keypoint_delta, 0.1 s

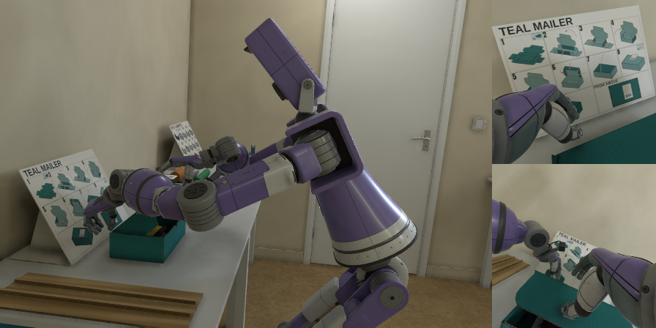R -223 329 1274, -43 88 -21, -90 -42 10, 57, tips 15 11 124, 21 82 125, 4 83 125, -13 82 122. L -406 453 1235, 5 91 41, 99 0 -12, 16, tips 15 -32 125, 21 -63 125, 4 -62 125, -12 -63 122. Base. Camera 1314, 1 19 98, 100 -6 0

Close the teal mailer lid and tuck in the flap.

R500500500504502500496498500t500499500i500500500m500500500r500500500 L508507518503499500494499501t500501500i500499500m500500500r500500500 B500500500
